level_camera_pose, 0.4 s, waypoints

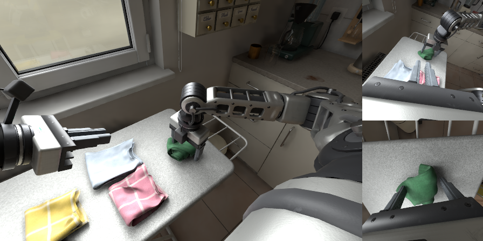R 15 451 353, -7 99 7, 73 10 -68, 86. L -170 276 248, 60 53 60, 72 -2 -70, 13. Base. Head -37 43. Camera 1352, 0 68 73, 100 0 0
R504613338493599507573510432086 L457569312560553560572498430013 B500500500 E500500

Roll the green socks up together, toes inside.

R504612338488599512572517433093 L457569312560553560572497430013
